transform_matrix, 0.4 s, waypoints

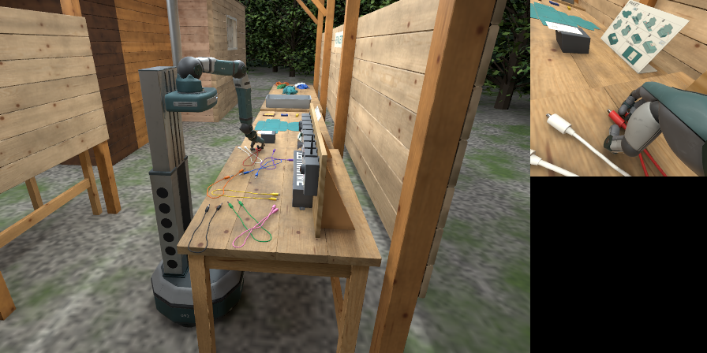R 319 487 839, -19 28 -94, 82 57 0, 13, tips 18 27 107, 18 67 108, 6 43 75. Base. Camera 552 -1512 1509, -8 92 -39, 100 9 1
matrix: -0.531 0.825 -0.195 0.319 0.776 0.565 0.280 0.487 0.341 -0.002 -0.940 0.839; gripper: 0.013; thumb: 0.018 0.027 0.107; index: 0.018 0.067 0.108; middle: 0.006 0.043 0.075
base: 0.000 0.000 0.000

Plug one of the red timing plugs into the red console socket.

matrix: -0.530 0.826 -0.194 0.318 0.776 0.564 0.283 0.487 0.343 0.000 -0.939 0.836; gripper: 0.006; thumb: 0.018 0.032 0.107; index: 0.018 0.062 0.108; middle: 0.006 0.044 0.075
